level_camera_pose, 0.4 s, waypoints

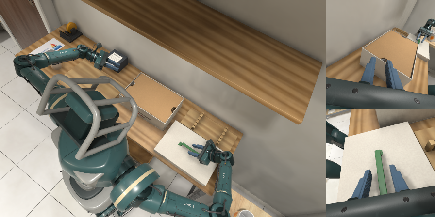R 282 1084 383, -64 64 43, 56 0 83, 40. L -169 960 831, 93 34 -17, -15 -8 -99, 22. Base. Camera 1149, 9 86 50, 99 -11 0
R570771346436564543556500583040 L458740458593534483485492401022 B500500500

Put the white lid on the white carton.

R567774348436564543556500583040
